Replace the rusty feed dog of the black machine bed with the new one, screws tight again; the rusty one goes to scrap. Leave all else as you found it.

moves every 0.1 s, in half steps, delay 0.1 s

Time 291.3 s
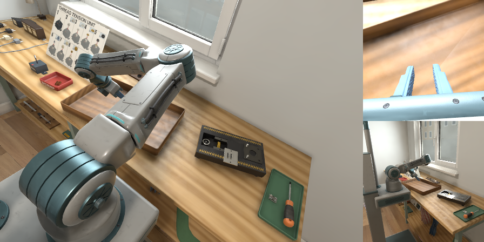C544 R458643428540583539575495434032e510563376

R611498459501526497500e568486454
R609498460499524498500e566486450
R609498460501524497500e565484447
R607500456501526497500e559490447
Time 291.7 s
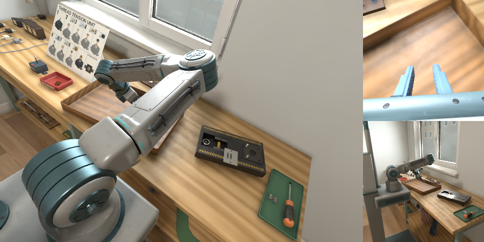C544 R481643420548582532562494422032e524560367

R605500450501526497500e557490443
R603500445500524496500e556486440
R602498443500524496500e551486437
R599498440501524497500e550484431
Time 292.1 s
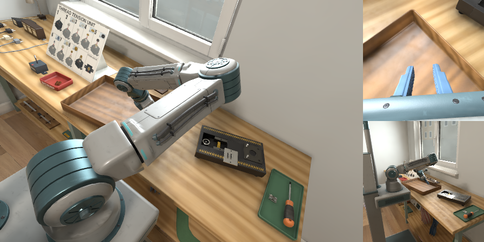C544 R503643409555580523547494412032e536558355

R597500436501524497500e549486427
R597500434501526497500e544486427
R595498435501526497500e538486427
R594498433501524497500e536484422
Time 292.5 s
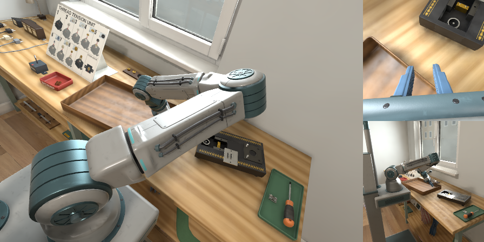C544 R521643398559579515533494406032e547555340

R594498433501524497500e531488421
R594500433501524497500e528488423
R595500435501524497500e523488422
R595498435500524496500e520488424
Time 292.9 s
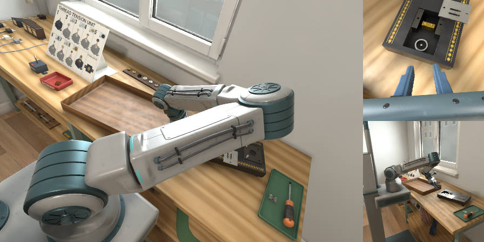C544 R540642384562578506516495401032e554552323

R594498433501526497500e516492425
R592498434501526497500e512490427
R594500433501524497500e509494430
R595500435501524497500e506494433
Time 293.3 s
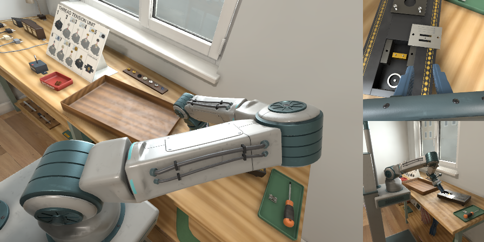C544 R562642369563577493495495400032e557550308

R595498435501524497500e503492437
R592498434501524497500e501496442
R592500434500524496500e501500448
R593502436500524496500e501506454
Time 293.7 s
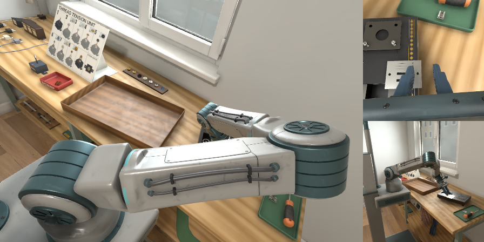C544 R582642355563576483478496403032e558549294

R594504438501524497500e502510461
R594510438501524497500e503516464
R594514439503524497500e505522474
R596520443503524497500e507528480
